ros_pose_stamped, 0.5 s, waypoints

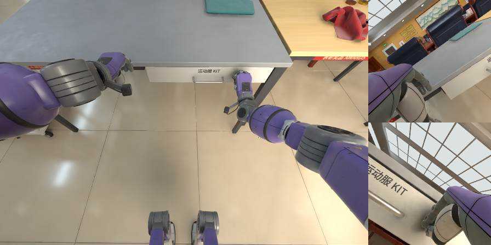R 722 -247 683, 85 -1 -53, 53 0 85, 0, tips 12 42 120, 22 49 125, 3 50 125, -12 51 122. L 535 180 852, 34 -1 -94, -94 0 -34, 61, tips 14 -9 124, 21 -84 126, 4 -85 125, -13 -85 121. Base. Head 0 60. Camera 180 0 1191, 50 0 -87, 0 -100 0
right_pose: {position: {x: 0.7216, y: -0.2475, z: 0.6828}, orientation: {x: 0.621, y: 0.615, z: 0.339, w: 0.347}}
right_gripper: {position: 0.0000}
right_thumb: {thumb_x: 0.0124, thumb_y: 0.0419, thumb_z: 0.1205}
right_index: {index_x: 0.0225, index_y: 0.0488, index_z: 0.1251}
right_middle: {middle_x: 0.0035, middle_y: 0.0498, middle_z: 0.1249}
right_ring: {ring_x: -0.0124, ring_y: 0.0506, ring_z: 0.1219}
left_pose: {position: {x: 0.5345, y: 0.1799, z: 0.8522}, orientation: {x: -0.696, y: 0.697, z: -0.123, w: 0.119}}
left_gripper: {position: 0.0608}
left_thumb: {thumb_x: 0.0145, thumb_y: -0.0088, thumb_z: 0.1241}
left_index: {index_x: 0.0210, index_y: -0.0844, index_z: 0.1257}
left_middle: {middle_x: 0.0038, middle_y: -0.0847, middle_z: 0.1248}
left_ring: {ring_x: -0.0126, ring_y: -0.0849, ring_z: 0.1214}
base: {forward: 0.0000, left: 0.0000, turn_left: 0.000}
head: {pan: -0.001, tilt: 1.049}

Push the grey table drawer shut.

right_pose: {position: {x: 0.7275, y: -0.2475, z: 0.6822}, orientation: {x: 0.622, y: 0.615, z: 0.339, w: 0.347}}
right_gripper: {position: 0.0005}
right_thumb: {thumb_x: 0.0122, thumb_y: 0.0423, thumb_z: 0.1204}
right_index: {index_x: 0.0224, index_y: 0.0514, index_z: 0.1259}
right_middle: {middle_x: 0.0034, middle_y: 0.0497, middle_z: 0.1253}
right_ring: {ring_x: -0.0124, ring_y: 0.0499, ring_z: 0.1219}
left_pose: {position: {x: 0.5345, y: 0.1797, z: 0.8522}, orientation: {x: -0.696, y: 0.697, z: -0.123, w: 0.119}}
left_gripper: {position: 0.0612}
left_thumb: {thumb_x: 0.0137, thumb_y: -0.0085, thumb_z: 0.1238}
left_index: {index_x: 0.0219, index_y: -0.0847, index_z: 0.1252}
left_middle: {middle_x: 0.0038, middle_y: -0.0848, middle_z: 0.1248}
left_ring: {ring_x: -0.0127, ring_y: -0.0850, ring_z: 0.1213}
base: {forward: 0.0000, left: 0.0002, turn_left: 0.000}
head: {pan: -0.001, tilt: 1.047}
